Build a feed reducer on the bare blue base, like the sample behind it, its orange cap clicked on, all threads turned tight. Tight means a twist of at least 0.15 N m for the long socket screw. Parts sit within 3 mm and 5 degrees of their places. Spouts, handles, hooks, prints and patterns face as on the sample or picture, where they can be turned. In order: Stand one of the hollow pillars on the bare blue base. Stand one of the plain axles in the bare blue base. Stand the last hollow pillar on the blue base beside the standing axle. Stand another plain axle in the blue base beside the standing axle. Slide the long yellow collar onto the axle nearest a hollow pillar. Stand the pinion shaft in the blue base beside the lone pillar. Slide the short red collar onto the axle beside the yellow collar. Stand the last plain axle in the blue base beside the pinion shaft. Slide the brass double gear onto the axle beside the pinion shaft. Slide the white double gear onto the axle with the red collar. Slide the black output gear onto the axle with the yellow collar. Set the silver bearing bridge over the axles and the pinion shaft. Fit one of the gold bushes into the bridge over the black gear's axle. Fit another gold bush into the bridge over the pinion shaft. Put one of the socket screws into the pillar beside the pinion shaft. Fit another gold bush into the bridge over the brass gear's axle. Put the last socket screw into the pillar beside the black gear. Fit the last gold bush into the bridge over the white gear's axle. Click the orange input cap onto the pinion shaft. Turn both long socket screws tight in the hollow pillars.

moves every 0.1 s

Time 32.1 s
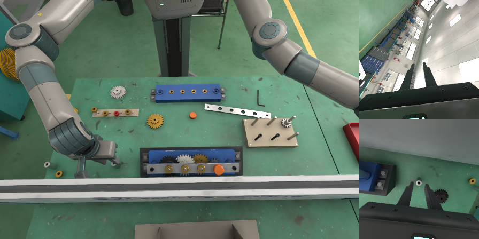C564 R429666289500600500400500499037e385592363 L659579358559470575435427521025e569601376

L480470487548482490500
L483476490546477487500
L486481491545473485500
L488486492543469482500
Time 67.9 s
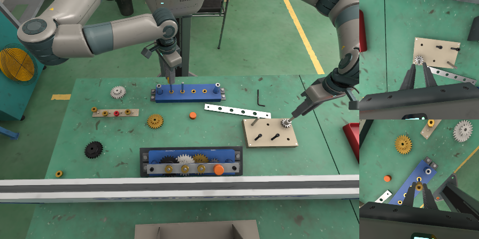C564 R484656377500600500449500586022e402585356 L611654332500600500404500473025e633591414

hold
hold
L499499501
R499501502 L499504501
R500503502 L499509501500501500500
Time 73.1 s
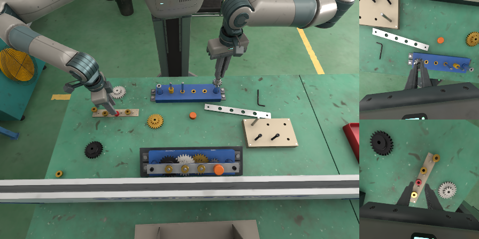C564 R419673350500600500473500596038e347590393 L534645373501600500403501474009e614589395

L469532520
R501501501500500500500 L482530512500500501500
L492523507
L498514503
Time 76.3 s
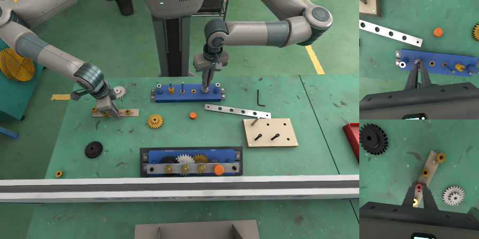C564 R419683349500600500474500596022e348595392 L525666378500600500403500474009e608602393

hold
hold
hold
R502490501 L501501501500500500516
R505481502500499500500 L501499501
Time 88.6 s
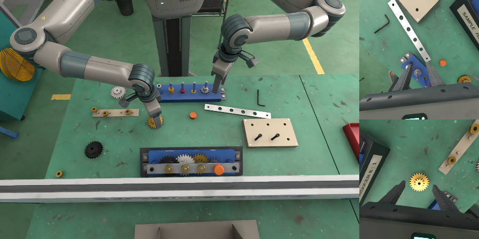C564 R466674340500600500455500589092e385596363 L536654365500600500444500417047e616596397

L552539473499477500500e527518526
L552539474499478500500
L546537477499480499500
L539533480499483499500
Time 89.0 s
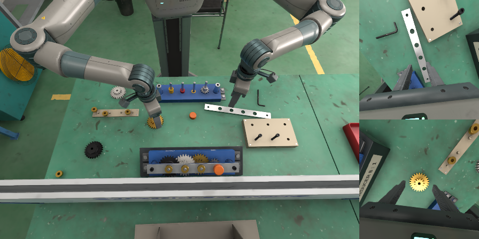C564 R466674340500600500455500589092e385596363 L555669355499600500470500405047e624602406

L527527486500487499500
L516521492499491500500
L508512497
hold
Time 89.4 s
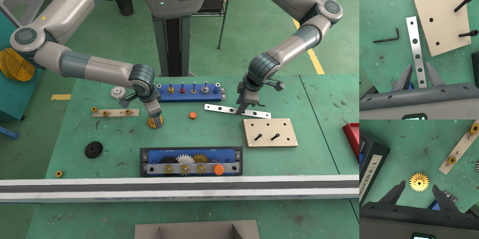C564 R466674340500600500455500589092e385596363 L563677352500600500482500402047e626606409

hold
hold
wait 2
L499499501
R499499501 L498499501
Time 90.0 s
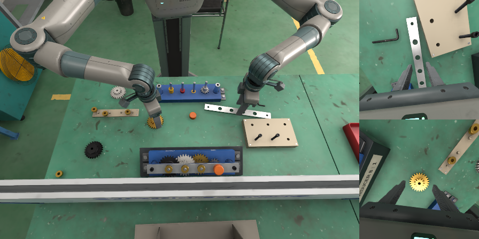C564 R466674340500600500455500589092e385596363 L563677351500600500482500402047e626606409

hold
hold
R499500501
hold
hold
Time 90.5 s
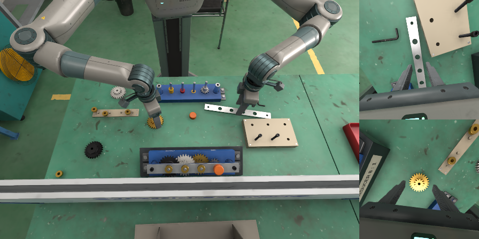C564 R466674340500600500455500589092e385596363 L562677351500600500482500402047e626606409

R500504501
R500510502
R500520502
R500525502
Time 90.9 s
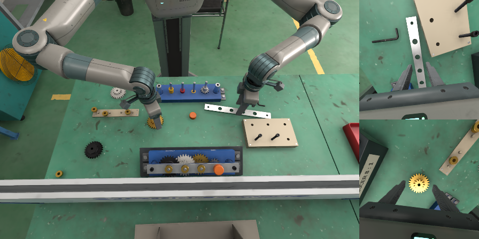C564 R466679340500600500455500589092e385597364 L562677351500600500482500402047e626606409

R500523501
R500517501
R500509500
R499505501e502500499
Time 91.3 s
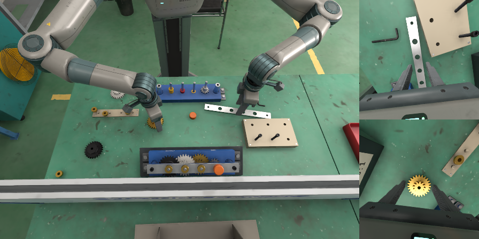C564 R466684340500600500455500589092e385601364 L562677351500600500482500402047e626606409

R499502501
hold
hold
R500499501499500500460
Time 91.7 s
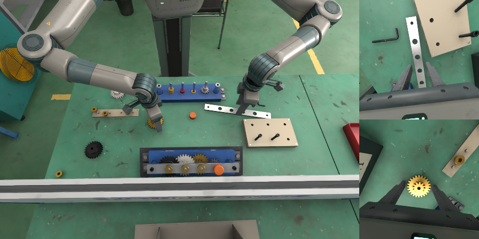C564 R465685340500600500455500589092e386600364 L562677351500600500482500402047e626606409

R500499501499500500460
R500499501500500500460
R500499501500500500490
R500497501500500500490
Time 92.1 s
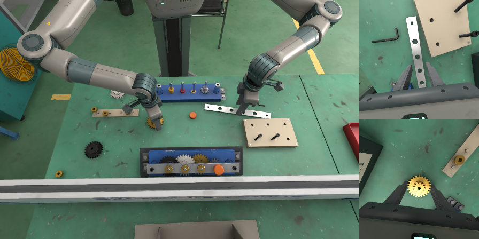C564 R466685340500600500455500589076e386600364 L562677351500600500482500402047e626606409

R501489502500499500490
R504478504
R514465511
R524456520500499500500
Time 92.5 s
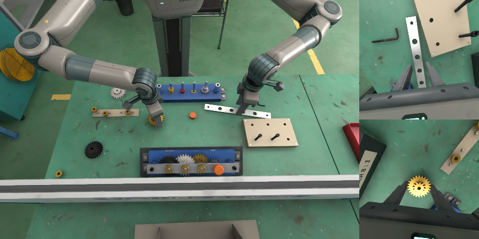C564 R468678342500600500455500589076e386598363 L562677351500600500482500402047e626606409

R536456530
R543458535500498500500
R548463539
R550465540500498500500
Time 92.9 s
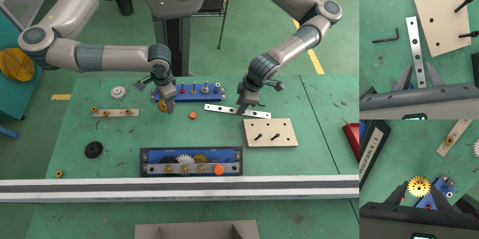C564 R479667351500600500453500588076e395592359 L563677351500600500482500402047e626606409

R551468542500498500500e551485484
R552470542500498500500e556484485
R552473543500498500500e558485487
R552478543e559487489
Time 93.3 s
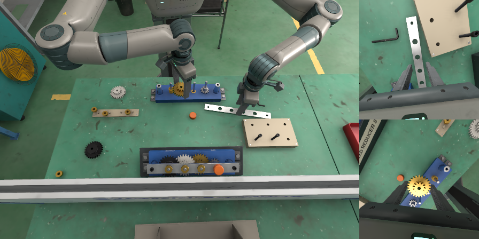C564 R498656367499600500451500587076e413587354 L563677351500600500482500402047e626606409

R547486539500498499500
R540497533
R526507523
R514513513
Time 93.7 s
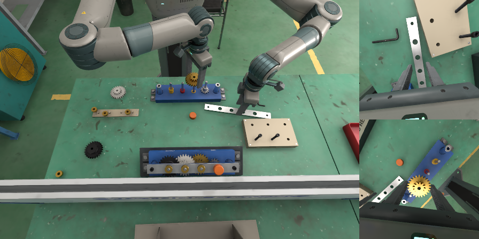C564 R511656377500600500450500587076e429586352 L563677351500600500482500402047e626606409

R504511505500500500500
hold
hold
hold
hold
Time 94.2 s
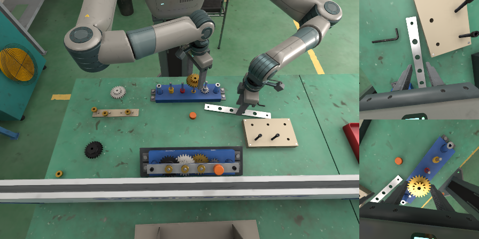C564 R512658377500600500450500587076e431588352 L563677351500600500482500402047e626606409

R499499501
R498500501
R498503501
R498505501
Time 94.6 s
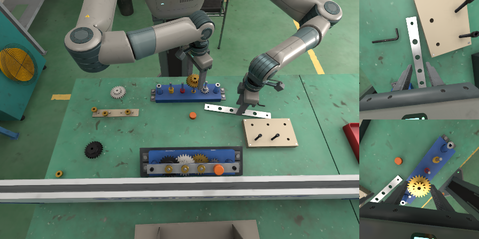C564 R512659377500600500450500587076e431588352 L563677351500600500482500402047e626606409

R499508501
R499510501
R499514501
R499517501
